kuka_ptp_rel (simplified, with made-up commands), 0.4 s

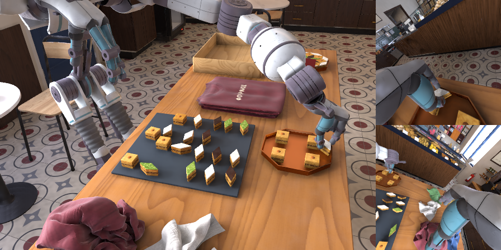R joints 25 109 11 127 -93 60 -134, 573 -391 406, 0 0 -100, 100 0 0, 119, tips 21 -14 152, 30 130 154, 6 130 155. L joints 100 13 -91 50 46 -87 104, 960 145 40, 0 1 -100, -47 -88 0, 15, tips 22 -33 154, 23 -81 155, 8 -55 80. Torso joints 478. Base. Camera 1122 -764 652, -53 65 -54, 79 61 -5

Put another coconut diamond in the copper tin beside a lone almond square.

L: PTP_REL {A1 0.11, A2 0.09, A3 0.06, A4 0.19, A5 0.02, A6 -0.17, A7 -0.01}
L: GRIP(20.0)
L: SET_thumb({thumb_x 0.0, thumb_y 1.8, thumb_z 0.0})
L: SET_index({index_x -1.1, index_y -3.1, index_z 0.0})
L: SET_middle({middle_x 0.0, middle_y 0.5, middle_z 5.4})
